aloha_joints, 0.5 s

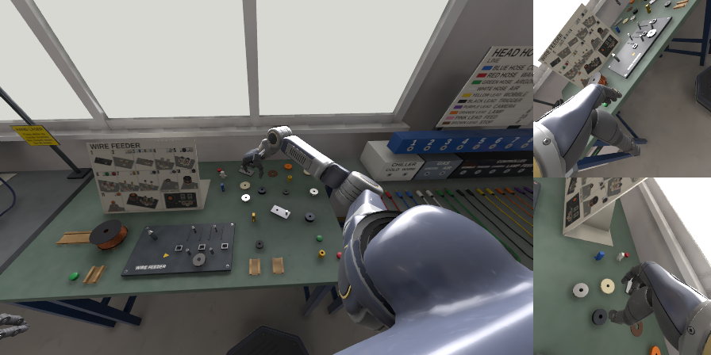R joints 49 68 -69 64 72 -62 -19, 634 -300 120, -1 0 -100, 90 44 -1, 40, tips 15 9 124, 16 84 125, 6 44 74, -10 40 66, -22 39 60. L joints 88 59 -64 83 88 -93 -63, 403 438 133, 0 0 -100, -62 78 0, 96, tips 15 12 123, 21 -106 124, 4 -106 125, -13 -107 122, -28 -104 102. Torso joints 630. Base. Head -32 43. Camera 104 -43 646, 62 -38 -69, -52 -85 0
[1.538, 1.021, -1.113, 1.454, 1.537, -1.626, -1.107, 1.00, 0.015, 0.012, 0.123, 0.021, -0.106, 0.124, 0.004, -0.106, 0.125, -0.013, -0.107, 0.122, -0.028, -0.104, 0.102, 0.848, 1.186, -1.209, 1.113, 1.264, -1.088, -0.331, 0.42, 0.015, 0.009, 0.124, 0.016, 0.084, 0.125, 0.006, 0.044, 0.074, -0.010, 0.040, 0.066, -0.022, 0.039, 0.060, 0.630, 0.000, 0.000, 0.000, -0.551, 0.756]

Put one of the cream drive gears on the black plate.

[1.541, 1.019, -1.114, 1.455, 1.537, -1.626, -1.108, 1.00, 0.015, 0.012, 0.123, 0.021, -0.106, 0.124, 0.004, -0.106, 0.125, -0.013, -0.107, 0.122, -0.028, -0.104, 0.102, 0.615, 1.153, -1.178, 0.745, 1.360, -0.945, -0.603, 0.42, 0.015, 0.009, 0.124, 0.016, 0.085, 0.125, 0.006, 0.044, 0.074, -0.010, 0.040, 0.066, -0.021, 0.039, 0.059, 0.631, 0.000, 0.000, 0.000, -0.551, 0.756]
